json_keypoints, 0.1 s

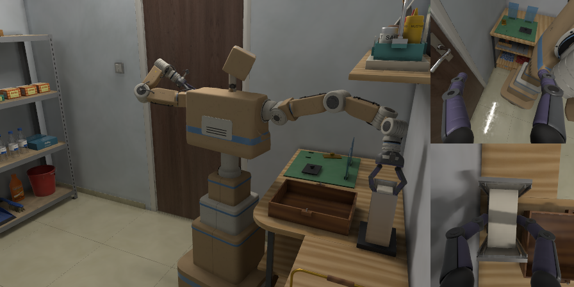R -192 -812 982, -39 -8 -92, -19 98 0, 46, tips 0 -31 146, 0 32 146. L 165 365 1157, 36 -72 -60, -86 -50 7, 126, tips 0 75 146, 0 -74 147. Base. Camera -1440 -989 1554, 75 57 -33, 60 -80 -1
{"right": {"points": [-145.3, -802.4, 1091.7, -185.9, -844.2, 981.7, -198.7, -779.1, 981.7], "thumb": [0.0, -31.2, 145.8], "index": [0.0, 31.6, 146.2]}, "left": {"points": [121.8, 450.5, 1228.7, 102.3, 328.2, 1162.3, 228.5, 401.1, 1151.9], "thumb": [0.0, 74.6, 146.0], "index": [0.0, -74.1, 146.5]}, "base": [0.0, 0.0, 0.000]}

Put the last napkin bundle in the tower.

{"right": {"points": [-145.1, -801.9, 1076.8, -187.2, -836.7, 966.8, -197.2, -786.0, 966.8], "thumb": [0.0, -22.6, 144.0], "index": [0.0, 18.6, 143.4]}, "left": {"points": [122.0, 450.6, 1228.7, 102.5, 328.3, 1162.3, 228.7, 401.2, 1151.8]}, "base": [0.0, -0.2, 0.000]}
